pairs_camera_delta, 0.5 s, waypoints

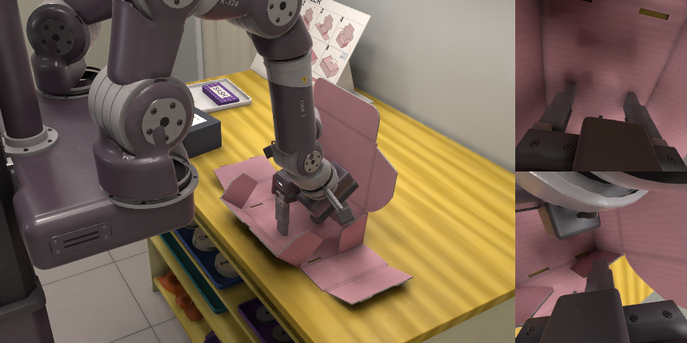R 168 85 1141, 46 51 73, 71 -70 4, 0. L 85 104 1242, 0 86 51, -86 26 -44, 70. Base. Camera 737, -1 -86 -51

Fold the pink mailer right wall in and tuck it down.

R: position x=+0 y=+3 z=+1 rotation rx=-0.2 ry=-0.1 rz=+0.3 | L: position x=-34 y=-80 z=-21 rotation rx=+0.0 ry=+0.1 rz=-0.1 | base forward=+0 left=+0 turn_left=+0.0
